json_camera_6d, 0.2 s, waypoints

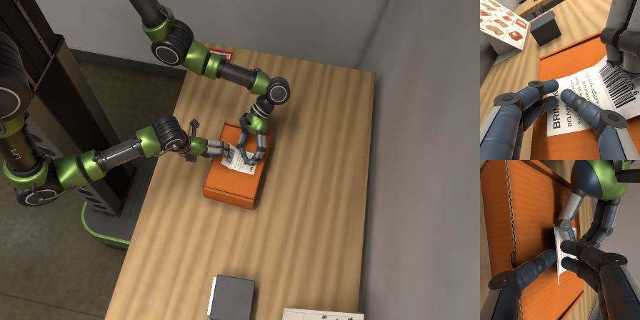R -49 -22 1212, 82 15 55, 57 -22 -79, 4, tips 0 -12 144, 12 9 145, -12 8 144. L 30 0 1220, -13 99 2, -82 -12 56, 2, tips 0 9 145, 12 -10 147, -12 -10 147. Base. Camera 1200, 2 -42 -91
{"right": {"position": [-0.049, -0.022, 1.212], "rotation": [0.001, -0.965, 0.264, 0.573, -0.216, -0.791], "gripper": 0.004, "thumb": [0.000, -0.012, 0.144], "index": [0.012, 0.009, 0.145], "middle": [-0.012, 0.008, 0.144]}, "left": {"position": [0.030, 0.000, 1.220], "rotation": [-0.558, -0.060, -0.828, -0.819, -0.120, 0.561], "gripper": 0.002, "thumb": [0.000, 0.009, 0.145], "index": [0.012, -0.010, 0.147], "middle": [-0.012, -0.010, 0.147]}, "base": [0.000, 0.000, 0.000]}

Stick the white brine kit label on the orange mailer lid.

{"right": {"position": [-0.061, -0.025, 1.211], "rotation": [0.001, -0.965, 0.263, 0.575, -0.215, -0.789], "gripper": 0.000, "thumb": [0.000, -0.005, 0.141], "index": [0.012, 0.009, 0.145], "middle": [-0.012, 0.008, 0.144]}, "left": {"position": [0.028, 0.003, 1.228], "rotation": [-0.561, -0.054, -0.826, -0.818, -0.118, 0.564], "gripper": 0.015, "thumb": [0.000, 0.023, 0.149], "index": [0.012, -0.010, 0.147], "middle": [-0.012, -0.008, 0.146]}, "base": [0.000, 0.000, 0.000]}
